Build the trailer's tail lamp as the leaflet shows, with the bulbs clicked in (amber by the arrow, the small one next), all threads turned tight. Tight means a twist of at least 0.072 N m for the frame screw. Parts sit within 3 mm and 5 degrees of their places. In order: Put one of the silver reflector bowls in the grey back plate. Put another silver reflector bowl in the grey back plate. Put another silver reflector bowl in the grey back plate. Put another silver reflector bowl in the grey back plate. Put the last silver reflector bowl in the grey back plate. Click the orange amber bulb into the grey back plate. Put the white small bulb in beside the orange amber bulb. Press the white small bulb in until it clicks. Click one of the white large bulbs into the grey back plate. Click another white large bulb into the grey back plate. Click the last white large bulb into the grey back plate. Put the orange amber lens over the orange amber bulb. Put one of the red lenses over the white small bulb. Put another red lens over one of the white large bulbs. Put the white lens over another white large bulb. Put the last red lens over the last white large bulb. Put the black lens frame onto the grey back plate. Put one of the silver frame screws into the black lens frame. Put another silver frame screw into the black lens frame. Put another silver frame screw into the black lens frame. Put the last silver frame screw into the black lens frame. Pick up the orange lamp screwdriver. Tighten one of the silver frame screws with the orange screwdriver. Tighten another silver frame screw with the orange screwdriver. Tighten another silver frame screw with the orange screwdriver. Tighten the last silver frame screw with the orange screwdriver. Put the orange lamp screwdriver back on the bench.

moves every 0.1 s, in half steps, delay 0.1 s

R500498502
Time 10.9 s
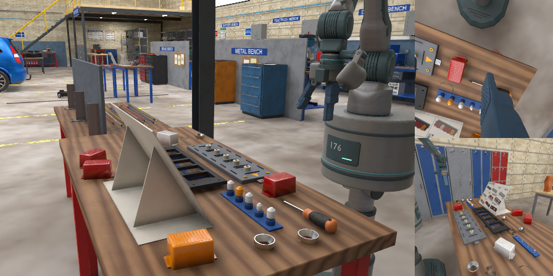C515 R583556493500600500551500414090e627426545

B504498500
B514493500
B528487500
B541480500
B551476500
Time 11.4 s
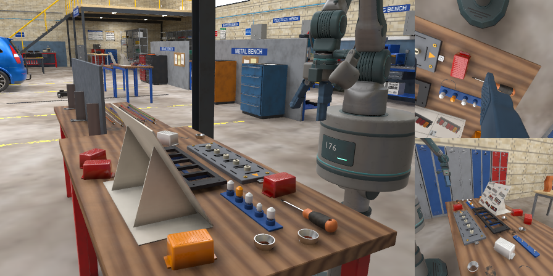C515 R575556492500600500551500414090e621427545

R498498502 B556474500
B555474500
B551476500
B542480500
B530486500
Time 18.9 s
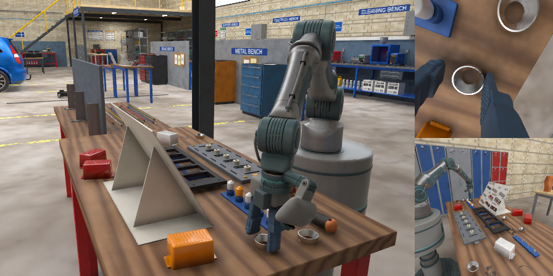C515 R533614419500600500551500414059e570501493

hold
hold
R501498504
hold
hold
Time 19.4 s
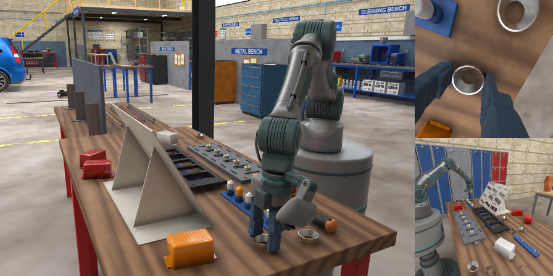C515 R533614419499600500551501414045e570501493

hold
R500482502
R500458502
R502430520498500498504
R502412551500500498500
R502416585
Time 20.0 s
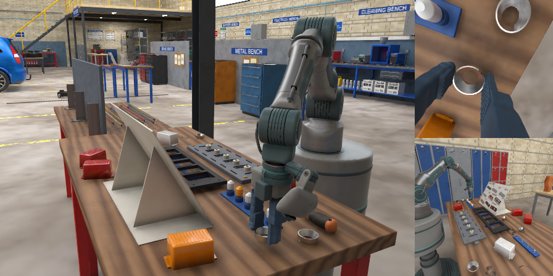C515 R533607420500600500551500414045e571497495

R504440615
R506470635
R503486642
R503494644
R505498644
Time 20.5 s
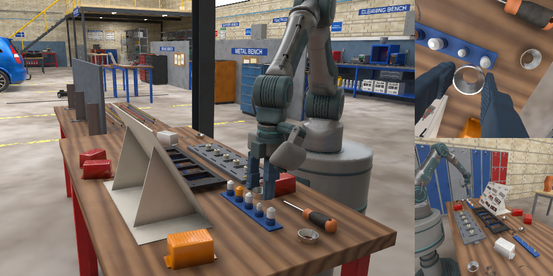C515 R534595451500600499551499414045e575473520

R505498644
R505498644
R503498644
R503498644
R503498644
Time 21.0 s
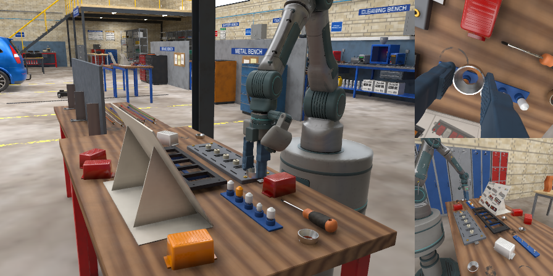C515 R535595487500600499551499414045e580462540

R504498646
R505502642
R504506638
R503514624
R504524603
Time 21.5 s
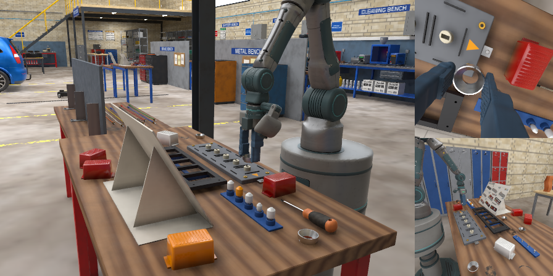C515 R536595518501600498551498414045e585457554

R504532573
R502536540
R499530516
hold
R502502502
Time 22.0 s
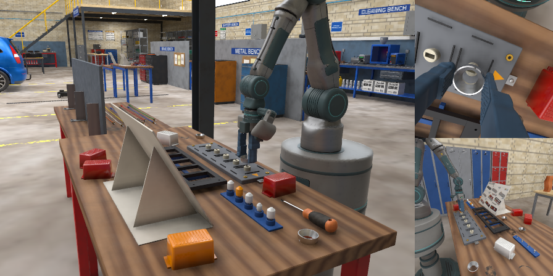C515 R536603534501600500551500414045e581458556

hold
hold
hold
hold
R502498500
R502500498
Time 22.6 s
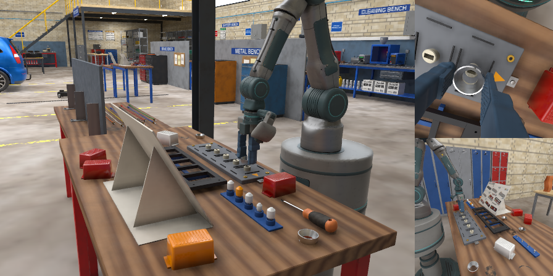C515 R536603534500600500551500414045e581458557

hold
hold
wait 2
R505500503500500502500
R507504507
R507506507
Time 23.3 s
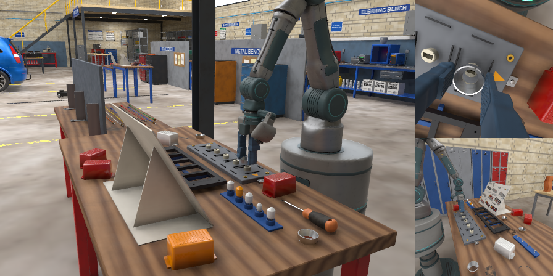C515 R536604534500600500551500414045e581458556

R503508504
R500510500
R502510500
R502508502
R502508502
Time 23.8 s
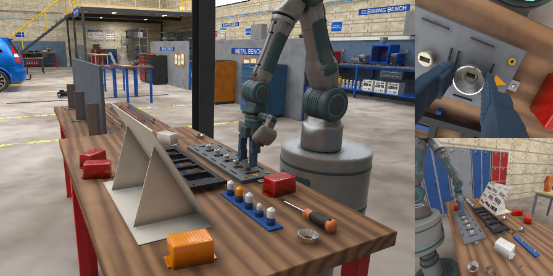C515 R537607535500600500551500414045e578459555

R502510500
R502510500
R502510500
R502510500
hold
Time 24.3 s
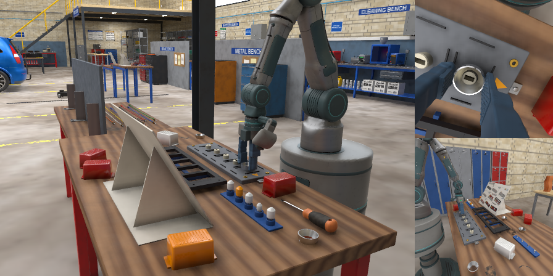C515 R537609535500600500551500414045e576460554

R502502502
R502498500
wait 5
R502498500500500500510
R502498500500500500508
hold
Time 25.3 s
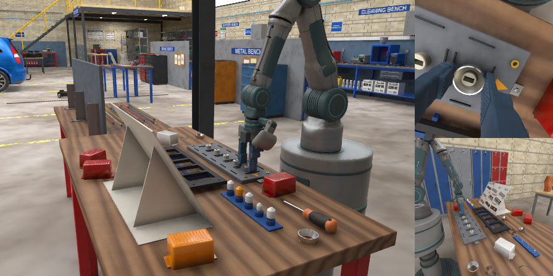C515 R537610535500600500550500414045e575460553

R502498502
R502494502
R504474499
R505450493
R510430468
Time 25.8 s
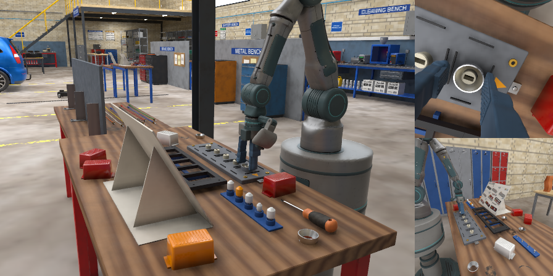C515 R537607534500600500551500414053e577460554

R514426436
R521446400
R526470379
R529490366
R531496364
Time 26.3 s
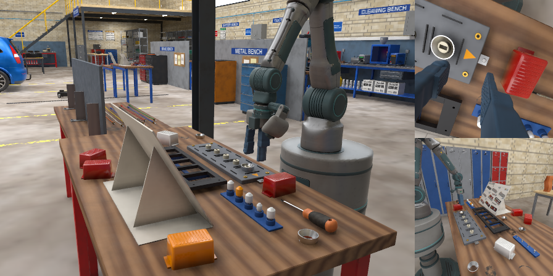C515 R542594513499600501550502414053e588457554

R533500363
R531500364496500499500
R531500366
R529500366
R529500366
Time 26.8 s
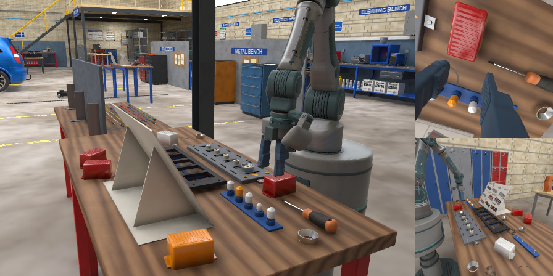C515 R549594476499600501550502414053e585463533

R529500366
R531500366
R529500366
R528506370
R526512379
